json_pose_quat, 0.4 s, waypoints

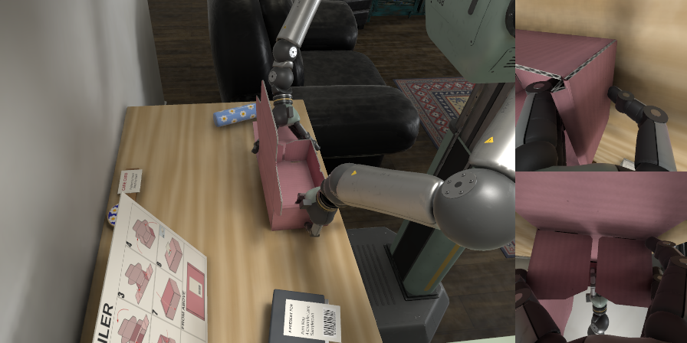R 411 -120 43, -2 75 -66, -98 -15 -14, 126, tips 0 -102 126, 23 64 146, 0 102 129, -23 78 145. L 395 125 34, 13 -36 -92, 3 93 -36, 20, tips 0 17 142, 23 -23 145, 0 -21 146, -23 -20 145. Base. Camera 618 734 852, -10 -69 -72, -99 11 3
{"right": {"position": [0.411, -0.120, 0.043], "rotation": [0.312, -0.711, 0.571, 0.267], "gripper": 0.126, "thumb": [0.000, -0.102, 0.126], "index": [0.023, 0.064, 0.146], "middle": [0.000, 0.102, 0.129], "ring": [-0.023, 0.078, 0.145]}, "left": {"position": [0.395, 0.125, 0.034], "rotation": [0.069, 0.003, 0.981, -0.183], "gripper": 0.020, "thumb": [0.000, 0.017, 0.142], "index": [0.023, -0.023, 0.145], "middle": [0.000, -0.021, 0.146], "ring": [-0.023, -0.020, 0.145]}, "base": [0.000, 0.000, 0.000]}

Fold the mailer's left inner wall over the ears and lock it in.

{"right": {"position": [0.413, -0.121, 0.037], "rotation": [0.325, -0.718, 0.563, 0.250], "thumb": [0.000, -0.101, 0.127], "index": [0.023, 0.059, 0.148], "ring": [-0.023, 0.072, 0.148]}, "left": {"position": [0.396, 0.126, 0.031], "rotation": [0.068, 0.001, 0.981, -0.181], "gripper": 0.000, "thumb": [0.000, 0.005, 0.138], "index": [0.023, -0.017, 0.144], "middle": [0.000, -0.012, 0.143], "ring": [-0.023, -0.008, 0.143]}}
